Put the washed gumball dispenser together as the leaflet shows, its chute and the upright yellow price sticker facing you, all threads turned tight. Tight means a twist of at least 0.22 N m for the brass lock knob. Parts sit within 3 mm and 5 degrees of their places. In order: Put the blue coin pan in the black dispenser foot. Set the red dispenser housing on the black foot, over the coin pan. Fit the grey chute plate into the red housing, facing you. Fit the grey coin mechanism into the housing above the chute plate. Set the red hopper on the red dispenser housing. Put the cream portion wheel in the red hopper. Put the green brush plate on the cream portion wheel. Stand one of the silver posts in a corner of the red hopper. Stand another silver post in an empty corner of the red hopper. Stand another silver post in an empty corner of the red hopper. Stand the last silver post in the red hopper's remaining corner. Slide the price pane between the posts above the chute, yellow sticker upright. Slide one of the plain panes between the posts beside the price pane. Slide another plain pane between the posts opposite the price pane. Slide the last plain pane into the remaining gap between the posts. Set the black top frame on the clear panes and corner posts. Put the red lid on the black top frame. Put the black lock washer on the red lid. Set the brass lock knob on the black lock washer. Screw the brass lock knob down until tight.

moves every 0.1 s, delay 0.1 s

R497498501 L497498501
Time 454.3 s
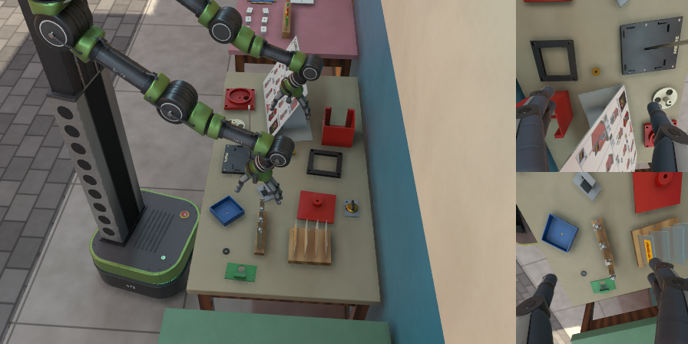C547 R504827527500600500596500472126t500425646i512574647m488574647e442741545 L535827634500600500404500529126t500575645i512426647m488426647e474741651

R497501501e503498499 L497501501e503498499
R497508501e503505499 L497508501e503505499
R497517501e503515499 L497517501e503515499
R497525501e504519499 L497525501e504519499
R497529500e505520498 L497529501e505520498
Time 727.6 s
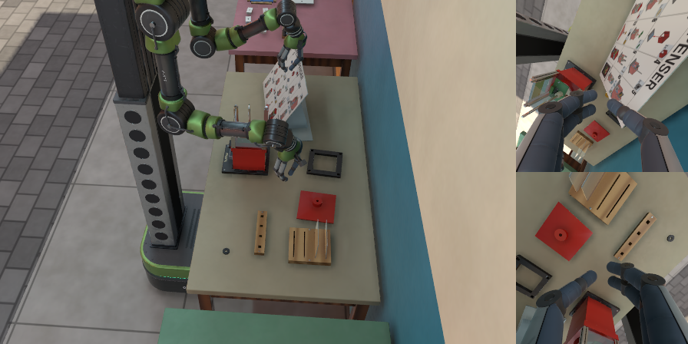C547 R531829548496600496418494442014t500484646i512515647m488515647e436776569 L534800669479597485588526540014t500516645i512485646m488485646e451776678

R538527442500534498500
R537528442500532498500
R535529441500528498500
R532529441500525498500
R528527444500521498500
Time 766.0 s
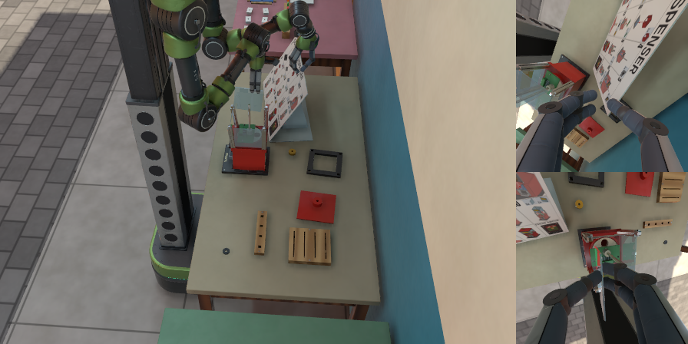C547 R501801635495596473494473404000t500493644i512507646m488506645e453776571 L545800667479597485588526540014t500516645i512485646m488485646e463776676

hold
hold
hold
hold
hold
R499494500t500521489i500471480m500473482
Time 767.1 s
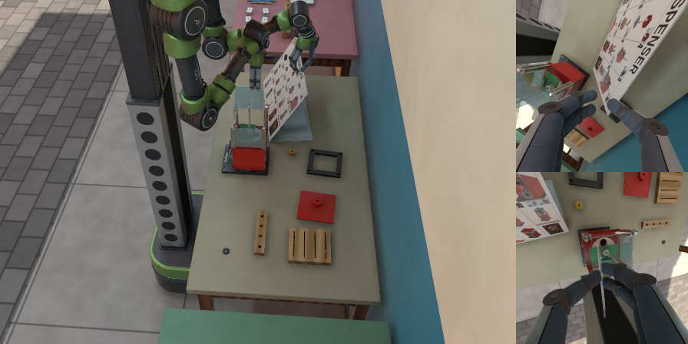C547 R501796635496596473494473404000t500492644i512506646m488505645e454776573 L545800667479597485588526540014t500516645i512485646m488485646e463776676

hold
R499497499
hold
R499499499
hold
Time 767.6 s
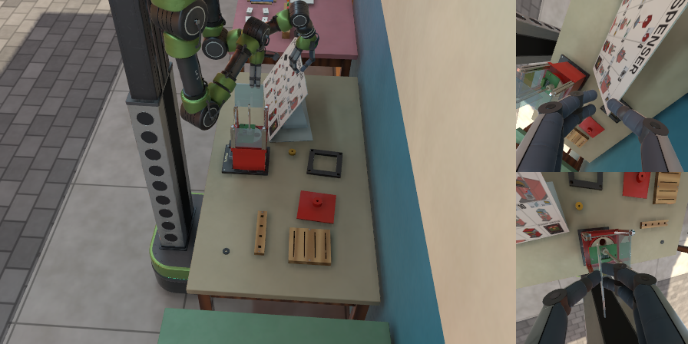C547 R501794635496596473494473404000t500492644i512506646m488505645e455775573 L545800667479597485588526540014t500516645i512485646m488485646e463776676

hold
R499499499499500499500
R499499499499499498500
R499500499498499497500
R499503499
R499505499
R499506499
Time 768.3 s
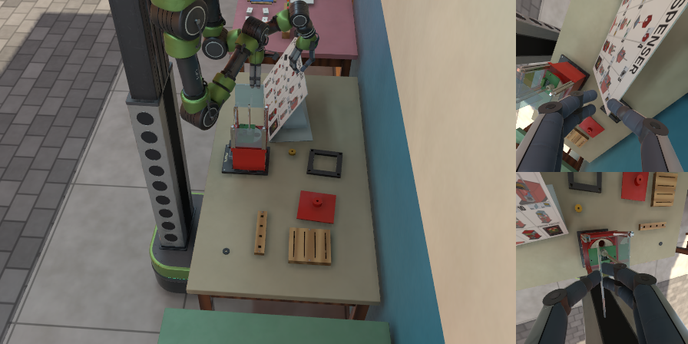C547 R501794635498596471494471404000t500492644i512506646m488505645e454775573 L545800667479597485588526540014t500516645i512485646m488485646e463776676

R499507500
R499507500
R499507500
R499507499
R499507499
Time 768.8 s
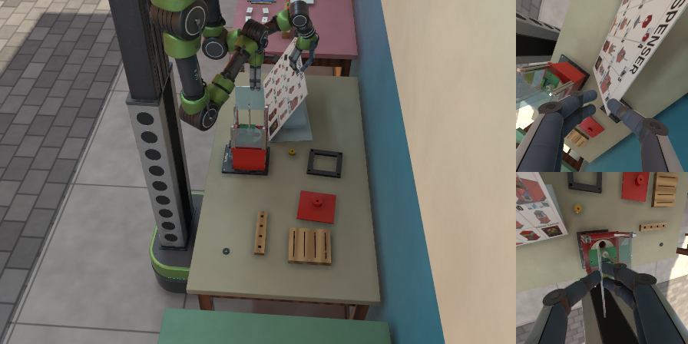C547 R501797635499596471494471405000t500492644i512506646m488505645e454776572 L545800667479597485588526540014t500516645i512485646m488485646e463776676

R499507499
R499507499
R499507499
hold
R498503500
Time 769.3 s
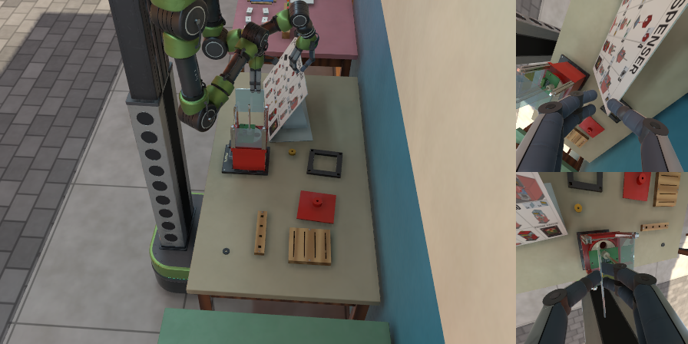C547 R502800635499596471494471404000t500492644i512506646m488505645e453776571 L545800667479597485588526540014t500516645i512485646m488485646e463776676

hold
hold
hold
R499503499
R499507499
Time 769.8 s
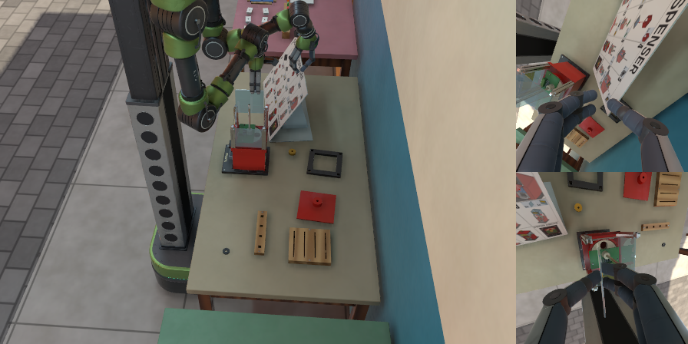C547 R501801635499596471494471404000t500492644i512506646m488505645e453776571 L545800667479597485588526540014t500516645i512485646m488485646e463776676

R499512499
R499516500
R499524500501500500500
R499532500
R499538499
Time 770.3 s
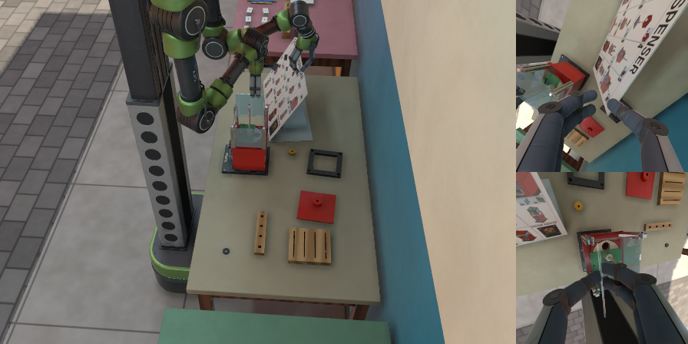C547 R501807635498596471494471404000t500492644i512506646m488505645e451776570 L545800667479597485588526540014t500516645i512485646m488485646e463776676

R499539499i500472481m500474483
R499534499
R499527499
R499519499
R499514499
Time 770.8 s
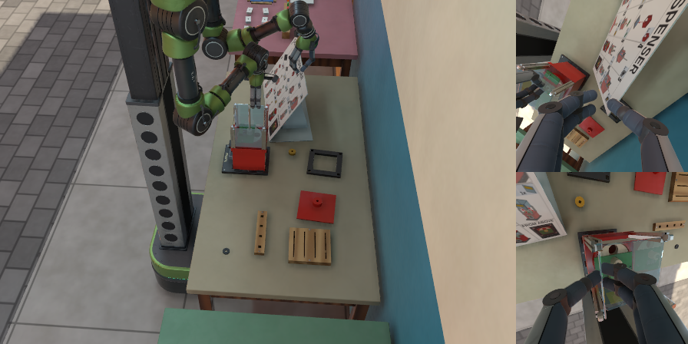C547 R502820635499596472494472404000t500492644i512505645m488505645e449776567 L545799667479597485588526540014t500516645i512485646m488485646e463776676

R498514497
R499512496t500530480i500480489m500480489
Rt500532479i500482491m500482491
hold
hold
R498502496
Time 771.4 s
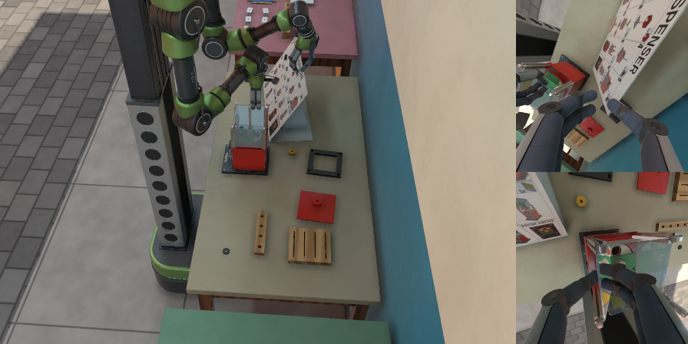C547 R502822636499596472494472404000t500490645i512504644m488504643e449776567 L545800667479597485588526540014t500516645i512485646m488485646e463776676

R498498496
R497491496
R498482496
R498469498500500499500t500530480i500480489m500480490
R498458499
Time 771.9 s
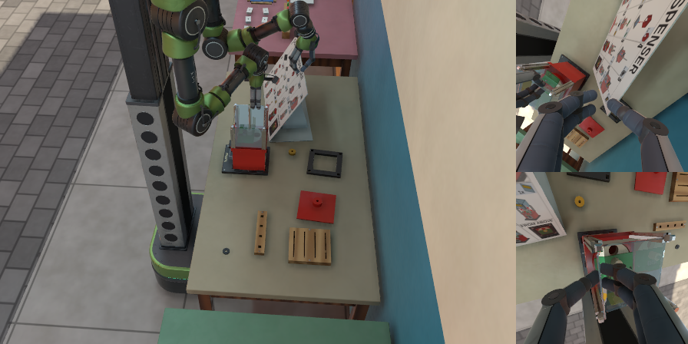C547 R502820635498596472494472404000t500491645i512504645m488505644e449776566 L545800667479596485588526540014t500516645i512485646m488485646e463776676

R498452499m500479489
R498451498
R498457498
R499465499
R498475499
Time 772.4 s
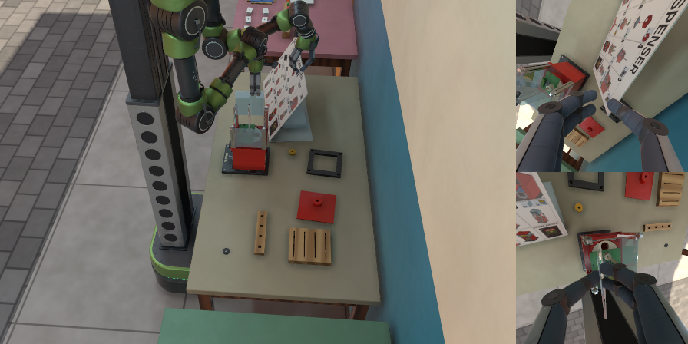C547 R501802634499596472494472404000t500491644i512504644m488505645e451776569 L545800667479597485588526540014t500516645i512485646m488485646e463776676

R499482499499500500500
R498488499
R499493499
R499496499
Rt500529481i500479488m500478488
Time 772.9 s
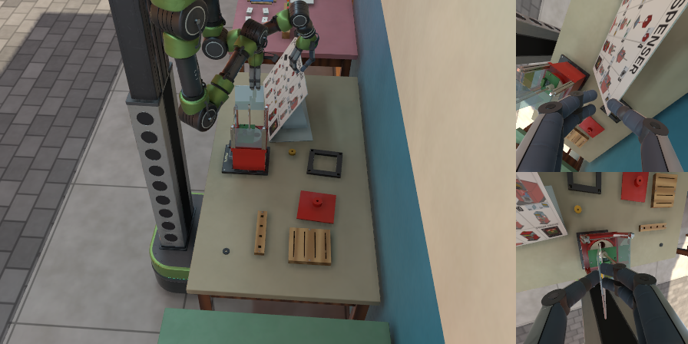C547 R501796634499596471494471404000t500491644i512504644m488505645e453776572 L545799667479597485588526540014t500516645i512485646m488485646e463776676

hold
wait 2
R499499500505500500500
R499498501509500501500
R499497500513500501500
R500497500514501501500
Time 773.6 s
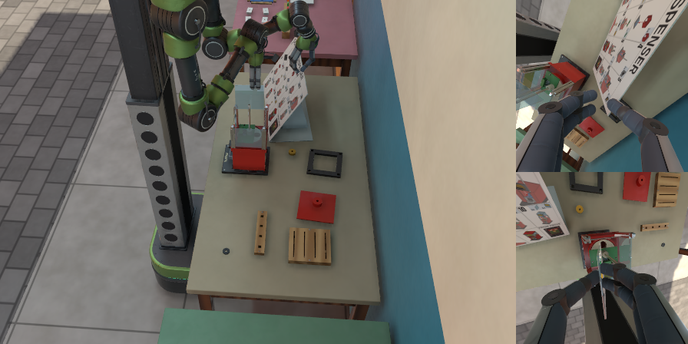C547 R501796634499597475494475403000t500491644i512504644m488505645e453776571 L545800667479596485588526540014t500516645i512485646m488485646e463776676

R500498499511501501500
hold
R499502500503500500500
R499504500
R499506500
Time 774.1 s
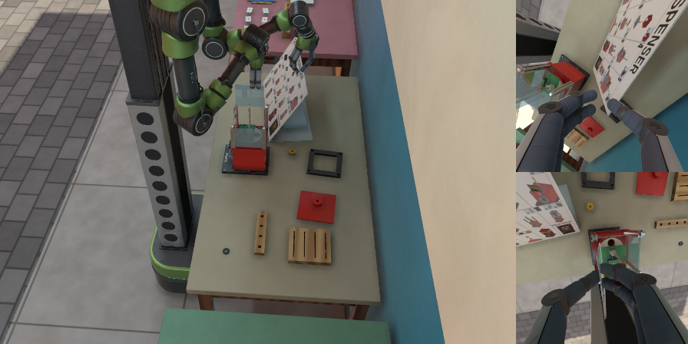C547 R502795635498599488493488401000t500491644i512504644m488505645e450776567 L545799667479597485588526540014t500516645i512485646m488485646e463776676

R499507500
R499507499
R499507499
R499507499
R499507500
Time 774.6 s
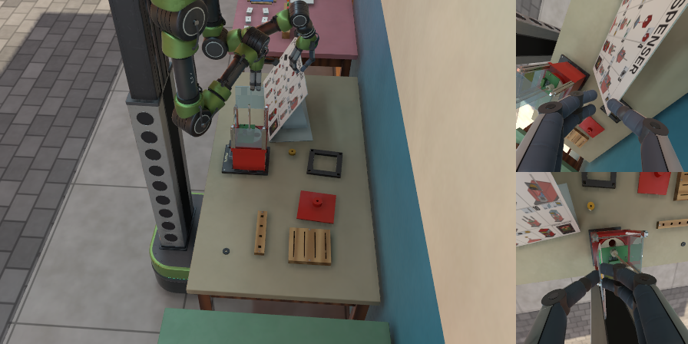C547 R502798635498599488493488401000t500491644i512504644m488505645e449776566 L545800667479597485588526540014t500516645i512485646m488485646e463776676

R499507500
R499506500
hold
hold
hold
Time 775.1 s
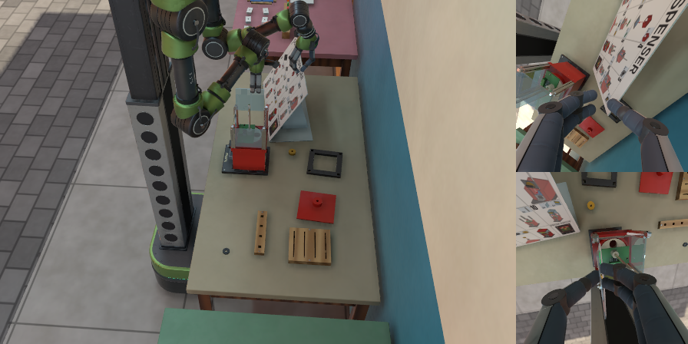C547 R502801635498599488493488401000t500491644i512504644m488505645e448776565 L545800667479597485588526540014t500516645i512485646m488485646e463776676

hold
R498504500
R498507500
R498512499
R499517499
R499525499t500529482m500477487
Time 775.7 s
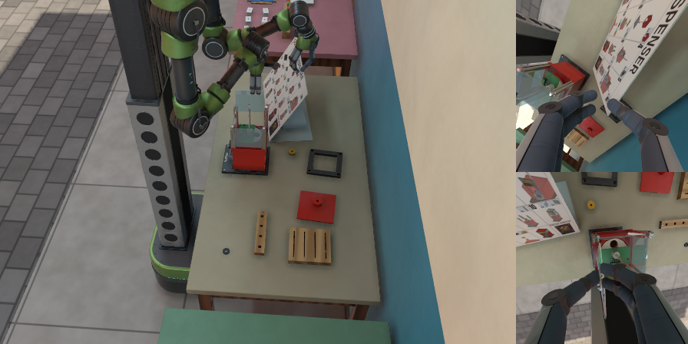C547 R502803635498599488493488401000t500491644i512504644m488505645e447776564 L545800667479597485588526540014t500516645i512485646m488485646e463776676

R499533500
R499538500
R499540500
R499534499
R499527499
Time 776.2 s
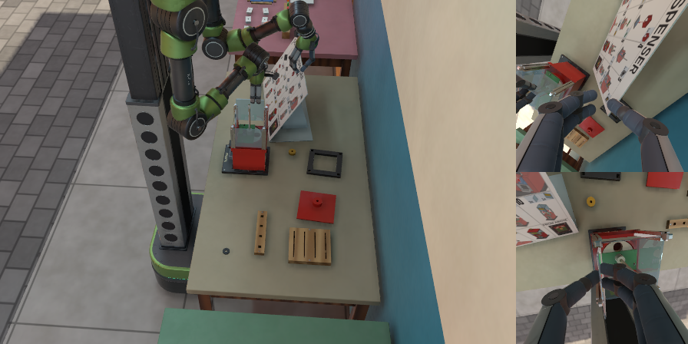C547 R502815635498599488493488401000t500491644i512504644m488504645e445776562 L545800667479597485588526540014t500516645i512485646m488485646e463776676

R499519499501500499500
R498515499
R498516497t500529481i500480489m500479489
R497516496
hold
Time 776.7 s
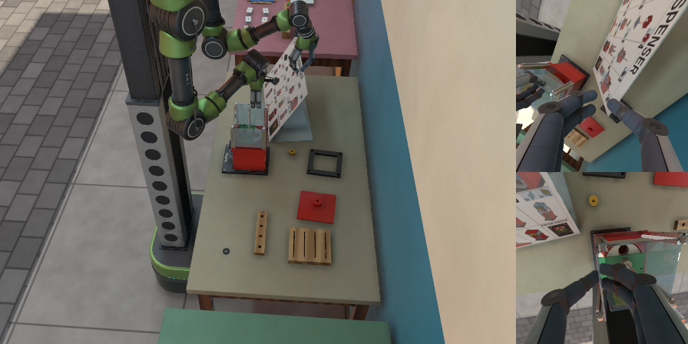C547 R502820636499599489493489401000t500491644i512504644m488504644e444775561 L545799667479597485588526540014t500516645i512485646m488485646e463776676

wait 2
R498513497499500500500
R498510499500500500500
R498507499
R498504499
R498501498
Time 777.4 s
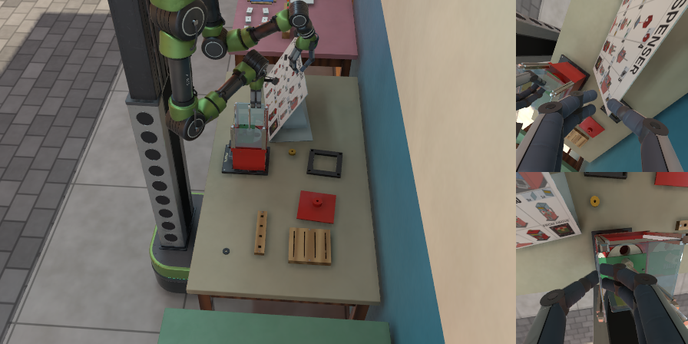C547 R502820636500600490493490401000t500491644i512504643m488504644e444776561 L545800667479597485588526540014t500516645i512485646m488485646e463776676

R498498499
R498494499
R499490499
R499485499
R499481499
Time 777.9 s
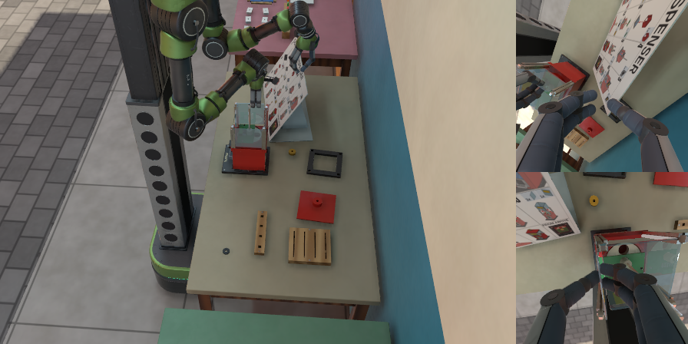C547 R502819636499599490494490401000t500491644i512504644m488505645e444776561 L545800667479596485588526540014t500516645i512485646m488485646e463776676

R499479499
R499476499
R499474499
R499473499
R499472498
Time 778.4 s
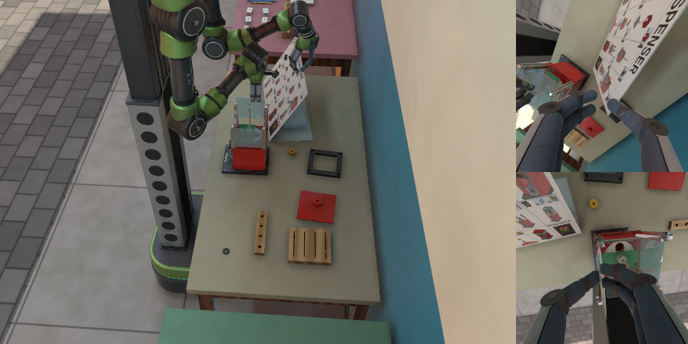C547 R502811636499599490493490401000t500491644i512504644m488505645e445776562 L545799667479597485588526540014t500516645i512485646m488485646e463776676

R499473498
R499474499
R499476499
R499479499
R498483499
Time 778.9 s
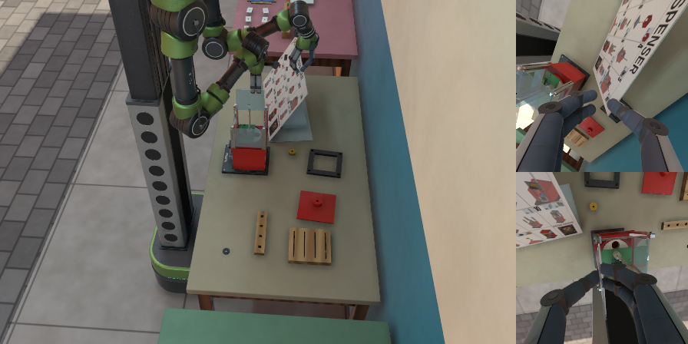C547 R502801635499599490493490401000t500491644i512504644m488505645e447776565 L545799667479597485588526540014t500516645i512485646m488485646e463776676

R498487499
R499490500
R499493500
hold
hold
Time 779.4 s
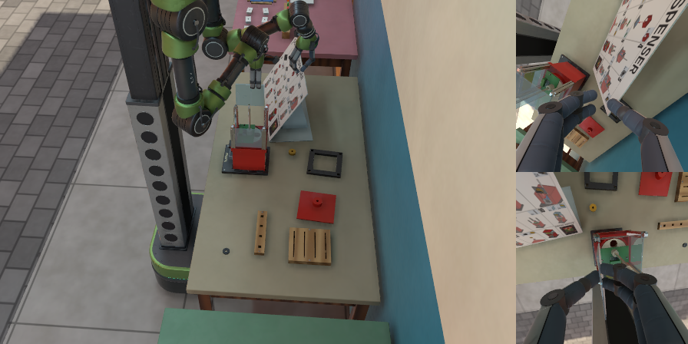C547 R502795635499599490493490401000t500491644i512504644m488505645e449776566 L545799667479597485588526540014t500516645i512485646m488485646e463776676

hold
hold
R499499498502500500500
R501499496506502500500
R502499494508502499500
R501499496507502499500
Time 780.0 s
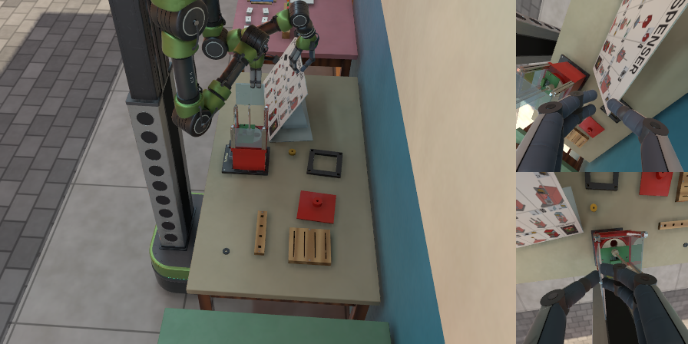C547 R502795635499600492493492401000t500491644i512504644m488505645e448776566 L545800667479597485588526540014t500516645i512485646m488485646e463776676

R500500497
R499502499
R499504500
R499506500
R499506500
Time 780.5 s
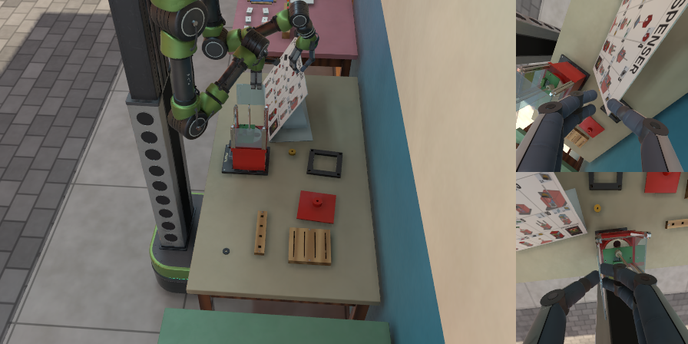C547 R503795634500600498491498400000t500491644i512504644m488505645e446776563 L545799667479597485588526540014t500516645i512485646m488485646e463776676

R499507499t500529483i500479489m500478488
R498506499
hold
hold
R499500500
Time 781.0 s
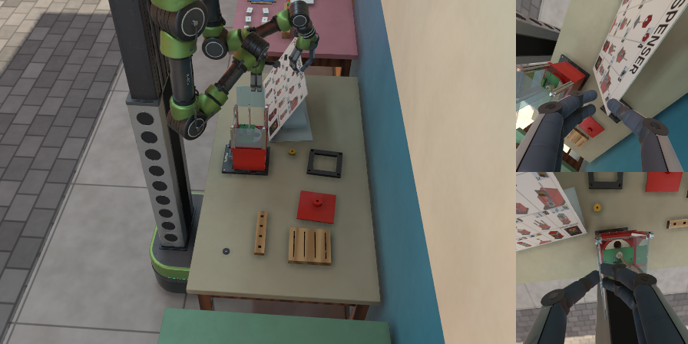C547 R503798634500600498491498400000t500491644i512505644m488505645e445776562 L545800667479597485588526540014t500516645i512485646m488485646e463776676

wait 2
R499500500
R499501500
R499503500
R499504500
R499505500
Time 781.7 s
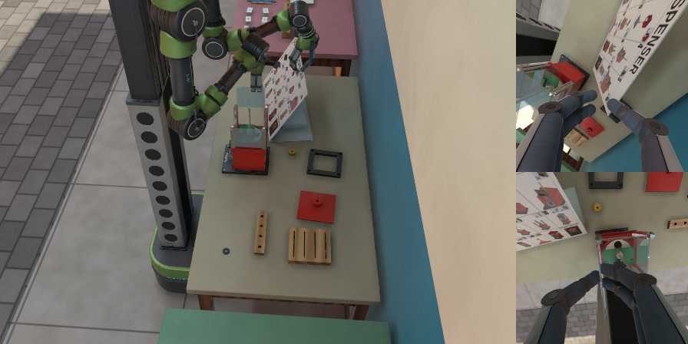C547 R503799634500600498491498400000t500491644i512505644m488505645e445776562 L545800667479597485588526540014t500516645i512485646m488485646e463776676

R499506500
R499506500
R499506500
R499506500
R499507499
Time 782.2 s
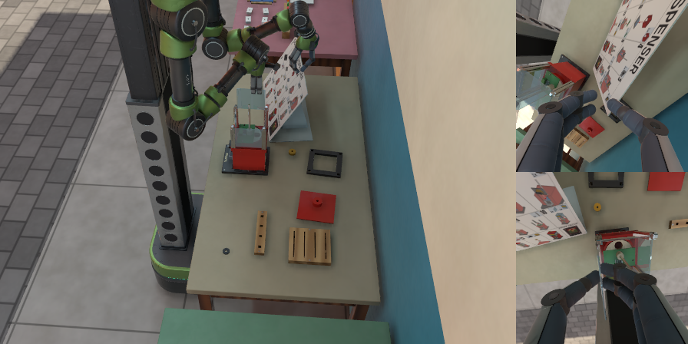C547 R503801634500600498491498400000t500491644i512505644m488505645e444776561 L545800667479597485588526540014t500516645i512485646m488485646e463776676

R499506499
hold
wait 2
R499500500
hold
Rt500528483i500478488m500477487
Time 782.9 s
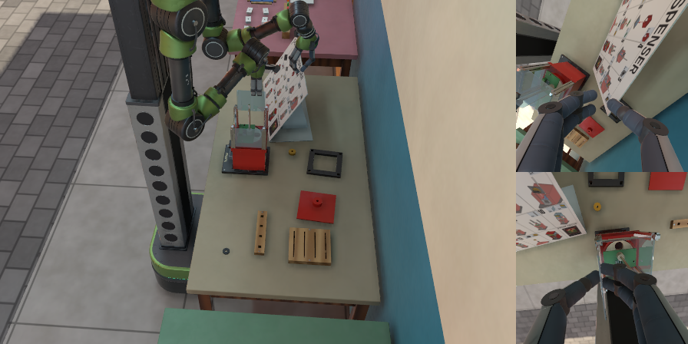C547 R503803634500600498491498400000t500491644i512505644m488505645e443776561 L545800667479597485588526540014t500516645i512485646m488485646e463776676

R499501500
R499505500
R499510500
R498517499
R498525499
R498536499
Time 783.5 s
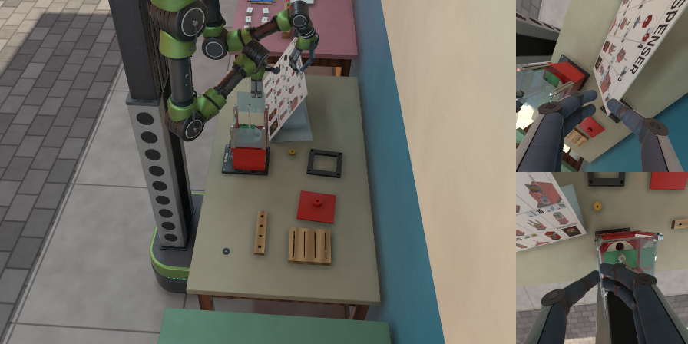C547 R503806634500600498491498400000t500491644i512504644m488505645e443775560 L545800667479597485588526540014t500516645i512485646m488485646e463776676

R499542500
R499539500
R499532499
R498522499
R498516499
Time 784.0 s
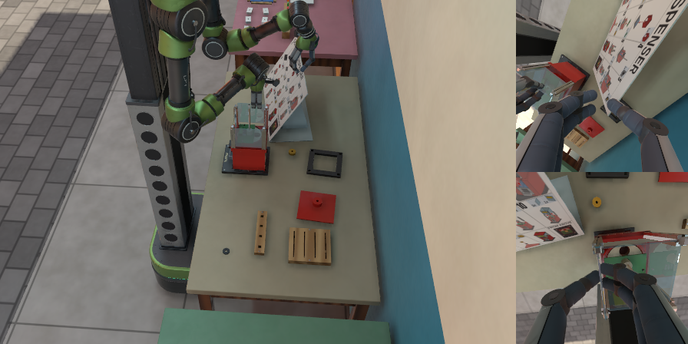C547 R503820634499600497491497400000t500491644i512504644m488505645e441775558 L545800667479597485588526540014t500516645i512485646m488485646e463776676

R498510500
R499506500
hold
hold
hold
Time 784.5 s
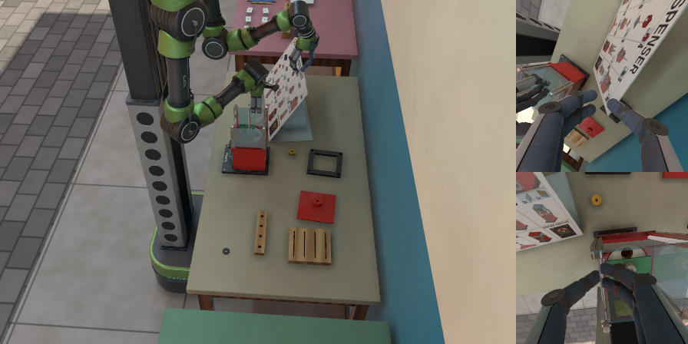C547 R503824634500600498491498400000t500491644i512504644m488505645e440775557 L545799667479597485588526540014t500516645i512485646m488485646e463776676

Rt500518491i500486493m500486493
Rt500503499i500497499m500497499
Rt500499500i500501500m500501500
Rt500498500i500503500m500502500
R499501500t500497499i500504500m500503500
Rm500504500
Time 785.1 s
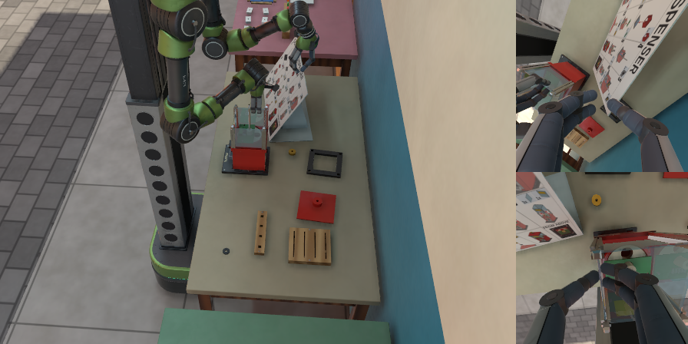C547 R503825634500600498491498400002t500488645i512507645m488507645e440775557 L545800667479597485588526540014t500516645i512485646m488485646e463776676

Rt500498500
Ri500504501m500505501
R499496500t500498501i500505501m500505501
R499490500i500505501
R499482500m500503501
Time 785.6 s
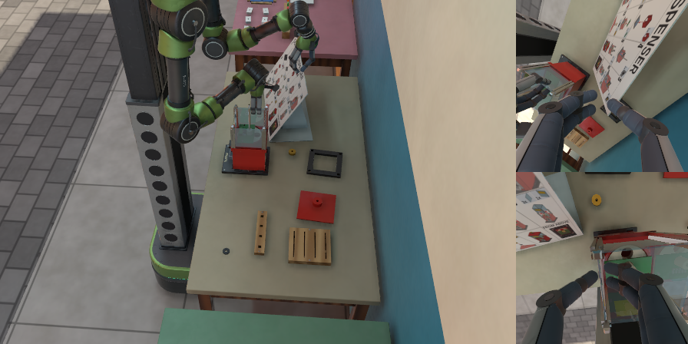C547 R503824634500600498491498400010t500485645i512512645m488513646e440775557 L545799667479597485588526540014t500516645i512485646m488485646e463776676

R499474500i500502501
R499472500
R499478499
R499486499
Rt500499501
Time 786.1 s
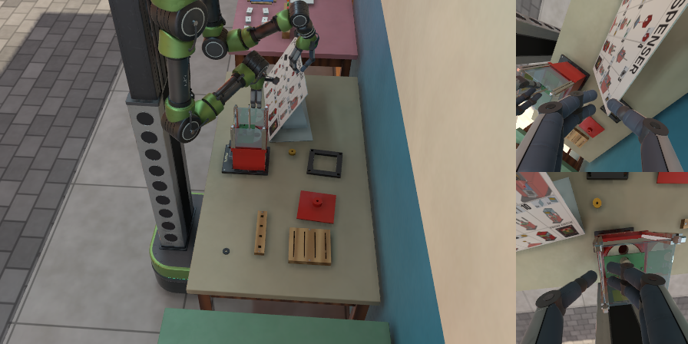C547 R503816634500600498491498400013t500485645i512515647m488515647e441775558 L545800667479597485588526540014t500516645i512485646m488485646e463776676

hold
hold
hold
R505495496500503502500 L501496492500501499500t500508500i500492500m500493500
R513490490501507505500 L503494483500502499500t500512500i500488500m500488500
R524485479501513508500 L508498470501504498500
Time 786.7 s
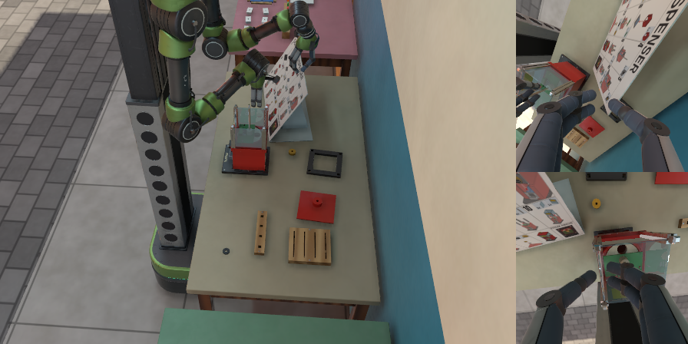C547 R503814634499600498490498401015t500483646i512515647m488515647e441775559 L545799666479597485588525539021t500520645i512481646m488481646e463776676

R533484468502518511500 L513506460501506498500
R540486456502523514500 L517521454501508497500
R542490445502527516500 L518534451501510496500
R539495437503530518500 L516540448501512495500
R532500432503531519500 L514542445501514493500
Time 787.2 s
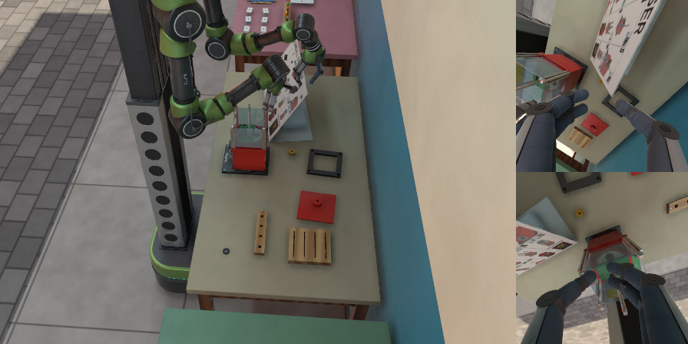C547 R517809619481598504464497407015t500483646i512515647m488515647e445776564 L551805650481597488592522531038t500528645i512473646m488473646e467775674

R524505429503532519500 L514544447502515492500
R516510426502532519500 L515548451502516492500
R508515425502532519500 L516554460502517492500
R500519426502531519500 L514560468501517492500
R493521432502528517500 L509565475501516493500
